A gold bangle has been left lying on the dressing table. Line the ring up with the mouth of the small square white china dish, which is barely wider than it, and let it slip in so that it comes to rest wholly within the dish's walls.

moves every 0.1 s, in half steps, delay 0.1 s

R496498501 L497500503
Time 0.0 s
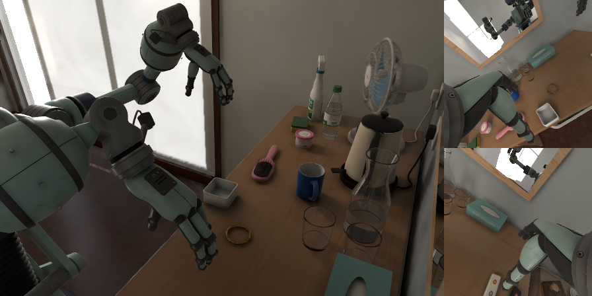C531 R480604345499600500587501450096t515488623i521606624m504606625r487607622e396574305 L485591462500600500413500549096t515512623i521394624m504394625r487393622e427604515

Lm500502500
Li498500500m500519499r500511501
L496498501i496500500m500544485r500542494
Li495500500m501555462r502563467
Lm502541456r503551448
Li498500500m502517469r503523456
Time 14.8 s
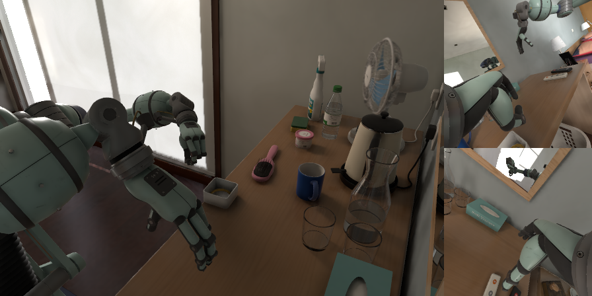C531 R480604345499600500587501450096t515488623i521606624m504606625r487607622e395574304 L474636445508585448465551578007t518469606i518437608m507456574r490460566e392636521

hold
hold
hold
hold
hold
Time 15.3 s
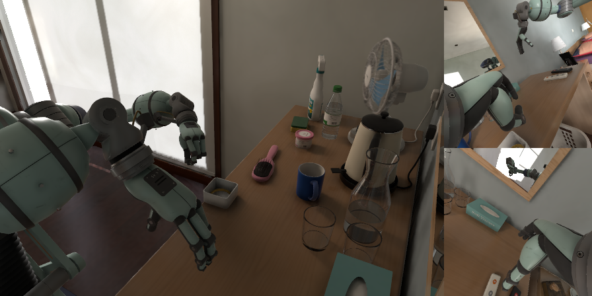C531 R480604345499600500587501450096t515488623i521606624m504606625r487607622e395574304 L474636445508585448465551578007t518469606i518437608m507456574r490460566e392636521

hold
hold
hold
hold
hold
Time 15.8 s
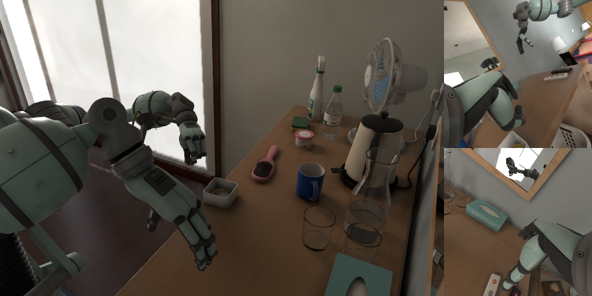C531 R480604345499600500587501450096t515488623i521606624m504606625r487607622e395574304 L474636445508585448465551578007t518469606i518437608m507456574r490460566e392636521

done
